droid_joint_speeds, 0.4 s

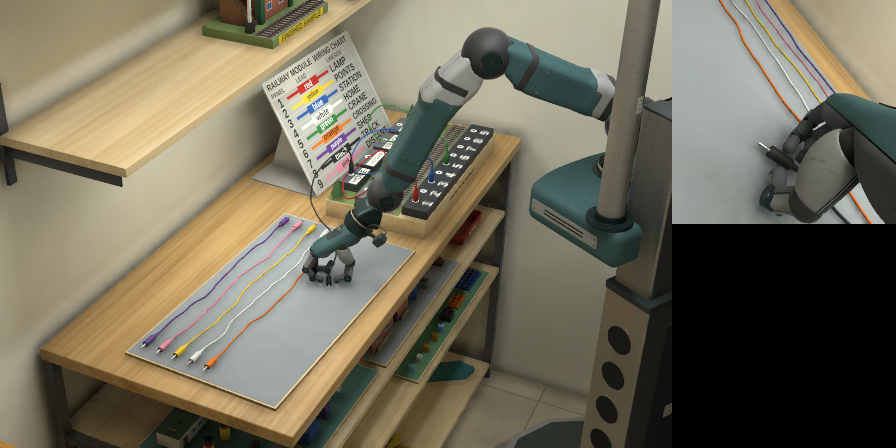R joints -59 57 97 -11 6, 356 532 824, -6 4 -100, 59 81 0, 10, tips 17 29 107, 17 65 108, 6 44 74. Torso joints 697. Base. Camera -1200 1541 2102, 71 -47 -52, -55 -84 0

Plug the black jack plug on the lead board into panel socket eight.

[0.00, 0.00, 0.00, 0.00, 0.00, 0.96, 0.000, 0.009, 0.000, 0.001, -0.012, 0.000, 0.000, 0.000, 0.000, 0.000, 0.000, 0.000, 0.000]
